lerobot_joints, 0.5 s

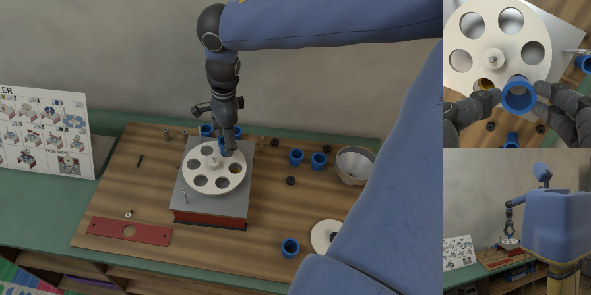R joints 105 36 -116 111 -70 5 148, 710 -177 201, 0 0 -100, 97 25 0, 38, tips 0 -31 176, 15 30 178, -15 30 178. Torso joints 837. Camera 141 -215 907, 61 6 -79, 4 -100 -4
{"j1.pos": 104.9, "j2.pos": 36.2, "j3.pos": -115.6, "j4.pos": 111.0, "j5.pos": -70.4, "j6.pos": 5.2, "j7.pos": 148.3, "grip.pos": 25, "thumb_x.pos": 0.0, "thumb_y.pos": -30.7, "thumb_z.pos": 176.3, "index_x.pos": 15.2, "index_y.pos": 30.2, "index_z.pos": 178.0, "middle_x.pos": -15.2, "middle_y.pos": 29.9, "middle_z.pos": 177.6, "t1.pos": 836.7}

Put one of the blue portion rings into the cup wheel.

{"j1.pos": 103.9, "j2.pos": 35.9, "j3.pos": -116.8, "j4.pos": 110.6, "j5.pos": -68.9, "j6.pos": 4.1, "j7.pos": 148.1, "grip.pos": 15, "thumb_x.pos": 0.0, "thumb_y.pos": -17.1, "thumb_z.pos": 172.3, "index_x.pos": 15.2, "index_y.pos": 18.7, "index_z.pos": 175.0, "middle_x.pos": -15.2, "middle_y.pos": 19.4, "middle_z.pos": 174.7, "t1.pos": 836.4}
